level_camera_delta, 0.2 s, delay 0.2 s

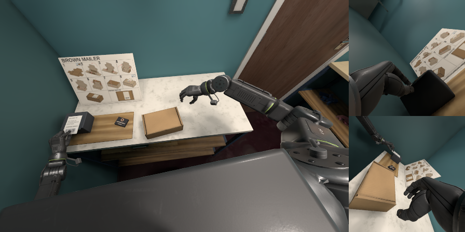R 67 503 387, -24 97 5, -95 -24 20, 36, tips 12 15 104, 18 63 105, 3 64 105, -11 64 102, -23 66 92. L -562 585 236, -21 49 84, 6 87 -49, 0, tips 13 -32 105, 14 -46 106, 5 -37 63, -8 -34 56, -18 -33 50. Base. Camera 670, 0 86 50, 100 0 0

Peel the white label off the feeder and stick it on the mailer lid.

R500500500t500500500i500500500m500500500r500500500l500500500 L500501500500500500500t502481492i504522491m500500495r500500497l500500498 B500500500
